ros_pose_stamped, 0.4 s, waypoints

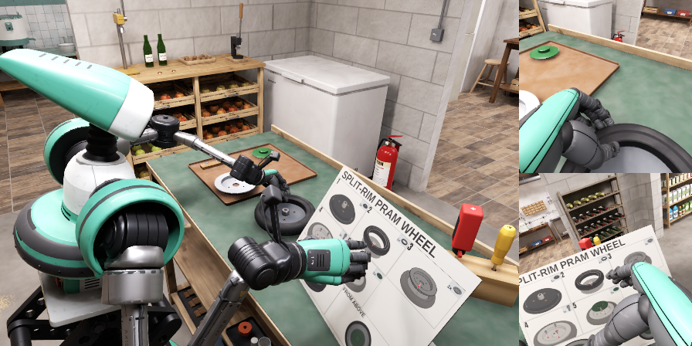R 376 -433 1058, 64 52 -56, 68 -73 9, 96, tips 15 -12 123, 21 106 124, 4 106 125, -13 107 122, -28 104 102. L 621 10 856, 44 -40 -81, -67 -74 0, 23, tips 16 -25 124, 22 -61 125, 4 -65 125, -12 -62 122, -28 -85 110. Base. Camera -52 -812 1523, 50 72 -48, 82 -57 0
right_pose: {position: {x: 0.3760, y: -0.4334, z: 1.0583}, orientation: {x: -0.814, y: -0.342, z: -0.450, w: 0.132}}
right_gripper: {position: 0.0960}
right_thumb: {thumb_x: 0.0149, thumb_y: -0.0120, thumb_z: 0.1231}
right_index: {index_x: 0.0211, index_y: 0.1056, index_z: 0.1242}
right_middle: {middle_x: 0.0039, middle_y: 0.1063, middle_z: 0.1253}
right_ring: {ring_x: -0.0126, ring_y: 0.1067, ring_z: 0.1216}
right_little: {little_x: -0.0281, little_y: 0.1044, little_z: 0.1022}
left_pose: {position: {x: 0.6206, y: 0.0098, z: 0.8562}, orientation: {x: 0.886, y: -0.344, z: 0.290, w: 0.111}}
left_gripper: {position: 0.0229}
left_thumb: {thumb_x: 0.0158, thumb_y: -0.0255, thumb_z: 0.1244}
left_index: {index_x: 0.0224, index_y: -0.0614, index_z: 0.1252}
left_middle: {middle_x: 0.0044, middle_y: -0.0654, middle_z: 0.1249}
left_ring: {ring_x: -0.0122, ring_y: -0.0617, ring_z: 0.1217}
left_little: {little_x: -0.0278, little_y: -0.0851, little_z: 0.1097}
base: {forward: 0.0000, left: 0.0000, turn_left: 0.000}

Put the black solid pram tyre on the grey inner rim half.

right_pose: {position: {x: 0.3758, y: -0.4334, z: 1.0583}, orientation: {x: -0.814, y: -0.342, z: -0.451, w: 0.132}}
left_pose: {position: {x: 0.6203, y: 0.0099, z: 0.8568}, orientation: {x: 0.886, y: -0.344, z: 0.289, w: 0.112}}
left_gripper: {position: 0.0274}
left_thumb: {thumb_x: 0.0158, thumb_y: -0.0228, thumb_z: 0.1245}
left_index: {index_x: 0.0232, index_y: -0.0642, index_z: 0.1252}
left_middle: {middle_x: 0.0043, middle_y: -0.0680, middle_z: 0.1250}
left_ring: {ring_x: -0.0124, ring_y: -0.0643, ring_z: 0.1217}
left_little: {little_x: -0.0278, little_y: -0.0871, little_z: 0.1097}
base: {forward: 0.0001, left: -0.0001, turn_left: 0.000}
